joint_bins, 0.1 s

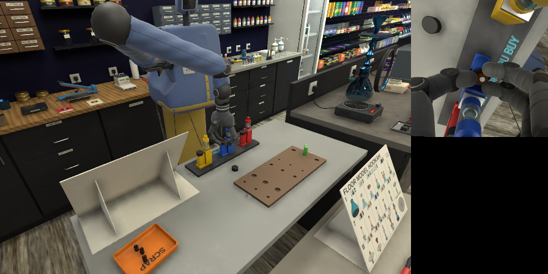R joints 113 26 -119 130 -63 5 -21, 553 -65 80, 0 0 -100, -85 -52 0, 6, tips 0 -15 157, 15 13 159, -15 14 159. Torso joints 688. Base. Camera 1379 -538 640, -80 37 -48, 44 89 -5

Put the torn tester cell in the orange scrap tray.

129 128 129 128 128 129 128 0 128 128 128 128 128 128 128 128 128 128 128 128 128
